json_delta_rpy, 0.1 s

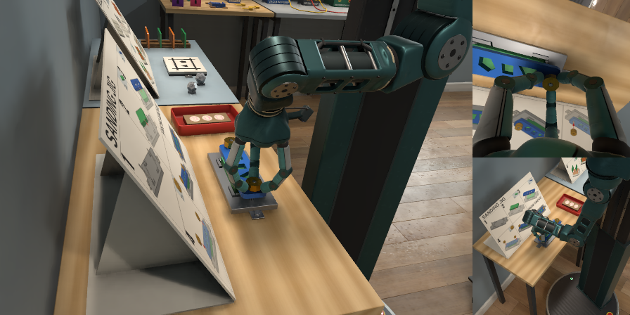R 119 -296 53, 0 0 -100, 100 -3 0, 28, tips 0 -23 151, 18 10 150, -19 11 151. Base. Camera 673 -388 432, -86 8 -51, 5 100 9

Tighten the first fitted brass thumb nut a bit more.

{"arm": {"position": {"x": 0.5, "y": -0.3, "z": -0.2}, "rotation": {"roll": 0.1, "pitch": 0.0, "yaw": 11.6}, "grip": 0.22}}
